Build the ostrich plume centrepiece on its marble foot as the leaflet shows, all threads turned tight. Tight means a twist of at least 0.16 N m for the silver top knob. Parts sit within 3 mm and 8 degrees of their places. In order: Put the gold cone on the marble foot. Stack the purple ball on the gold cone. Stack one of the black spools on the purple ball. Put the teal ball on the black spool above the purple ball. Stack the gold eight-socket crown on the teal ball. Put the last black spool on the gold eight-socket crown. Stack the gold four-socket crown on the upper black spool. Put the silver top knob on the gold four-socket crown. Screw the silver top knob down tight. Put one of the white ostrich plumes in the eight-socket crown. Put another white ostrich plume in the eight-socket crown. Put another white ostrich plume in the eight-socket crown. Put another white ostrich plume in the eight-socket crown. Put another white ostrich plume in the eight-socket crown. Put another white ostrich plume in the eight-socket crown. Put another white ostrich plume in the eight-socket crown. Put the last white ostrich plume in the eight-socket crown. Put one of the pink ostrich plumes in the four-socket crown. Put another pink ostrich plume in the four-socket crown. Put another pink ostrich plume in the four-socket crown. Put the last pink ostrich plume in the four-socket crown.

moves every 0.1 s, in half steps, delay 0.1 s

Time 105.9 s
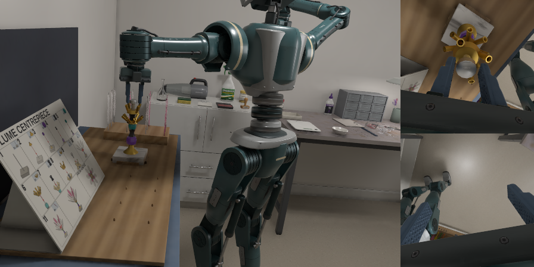C517 R606513710500600501575499566110e657474657 L445577571500600502595500531034e456518496

L500496500500450500500
L500494500500404500500
L500494500500384500500
L500496500501382499500
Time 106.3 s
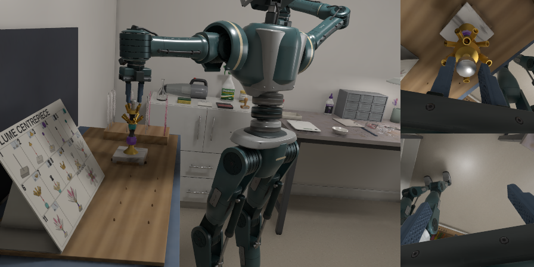C517 R606513710500600501575499566110e657474657 L445576571500600501577499563034e456518496

L500498500501382499500
L500500500500382500500
L500500500499382499500
L500500500501382499500
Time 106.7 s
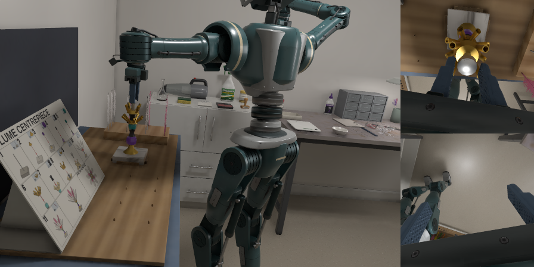C517 R606513710500600501575499566110e657474657 L445576571500600501488499599034e456517496

L499500501500382500500e501498499
L500500500500380500500e497480503
L500498500500380500500
L501502501501382499500
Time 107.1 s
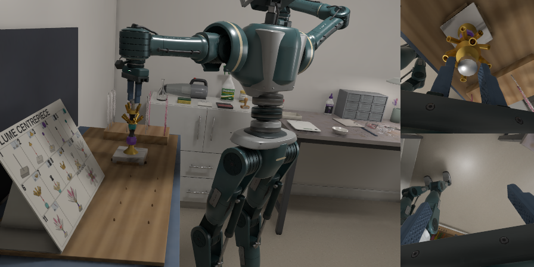C517 R606513710500600501575499566110e657474657 L445575571500600501415499553034e456518496

L500502500500382500500
L500500500500382500500
L499498501500382500500
L499500501500380500500
